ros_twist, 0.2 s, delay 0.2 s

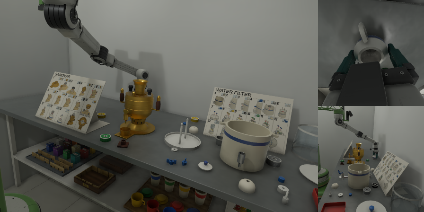R 908 -81 49, 0 0 -100, 26 -96 0, 94. Base. Camera -313 -831 469, 86 42 -28, 46 -88 9

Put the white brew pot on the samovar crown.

twist: {linear: {x: 0.002, y: 0.000, z: 0.000}, angular: {x: 0.01, y: 0.00, z: 0.00}}
gripper: {position: 0.079}
cmd_vel: {linear: {x: 0.000, y: 0.000}, angular: {z: 0.00}}
